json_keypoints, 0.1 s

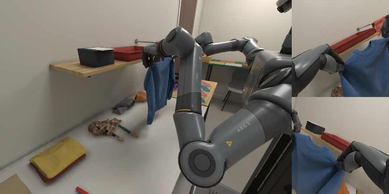R 538 -126 1187, 40 36 -84, 85 19 49, 0, tips 15 39 123, 24 50 125, 6 49 125, -13 47 121. L 541 122 1190, 39 -37 -84, -86 19 -48, 0, tips 16 -41 124, 24 -53 126, 6 -50 125, -13 -47 121. Base. Camera 232 672 1317, 47 -77 -43, -85 -53 2
{"right": {"points": [490.8, -169.6, 1288.2, 530.0, -127.8, 1182.3, 547.0, -124.0, 1192.0], "thumb": [15.1, 39.4, 123.1], "index": [23.7, 50.1, 124.8], "middle": [5.6, 49.0, 125.0], "ring": [-12.6, 47.1, 120.6]}, "left": {"points": [494.0, 166.8, 1290.6, 532.5, 123.8, 1184.9, 549.6, 120.1, 1194.6], "thumb": [15.7, -40.6, 124.1], "index": [24.0, -53.5, 125.7], "middle": [5.6, -49.7, 125.4], "ring": [-12.6, -47.2, 121.1]}, "base": [0.0, 0.0, 0.000]}

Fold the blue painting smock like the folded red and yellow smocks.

{"right": {"points": [494.7, -171.6, 1287.9, 534.2, -131.1, 1181.6, 551.2, -127.1, 1191.3], "thumb": [22.9, 78.7, 100.6], "index": [21.8, 25.1, 111.1], "middle": [5.6, 35.0, 116.6], "ring": [-12.3, 47.0, 120.6]}, "left": {"points": [497.5, 162.8, 1289.4, 536.0, 121.3, 1183.1, 553.6, 117.3, 1193.0], "thumb": [23.6, -83.3, 99.5], "index": [22.0, -26.9, 112.3], "middle": [5.6, -35.0, 116.9], "ring": [-13.0, -47.1, 121.1]}}
